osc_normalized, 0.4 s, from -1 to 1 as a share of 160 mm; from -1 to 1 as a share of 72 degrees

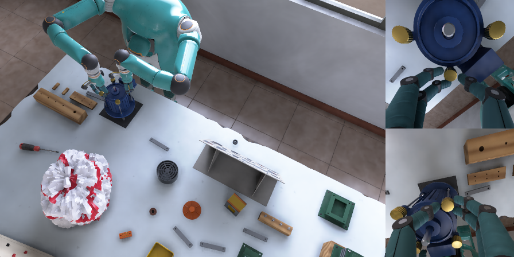R 441 -55 199, 2 0 -100, -15 -99 0, 24, tips 0 -27 144, 12 15 147, -12 12 146. L 341 54 199, -1 0 -100, -77 -64 1, 18, tips 0 24 144, 12 -19 147, -12 -4 143. Base. Camera 1022 740 1529, -42 -19 -89, -48 88 4

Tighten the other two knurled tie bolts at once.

[0.000, 0.000, 0.000, 0.000, 0.000, 0.000, 0.52, 0.000, 0.037, 0.004, 0.000, -0.004, 0.005, 0.000, 0.000, 0.000, 0.000, 0.000, 0.000, 0.000, 0.000, 0.000, 0.50, 0.000, -0.021, 0.004, 0.000, 0.006, 0.000, 0.000, -0.027, 0.006, 0.000, 0.000, 0.000]
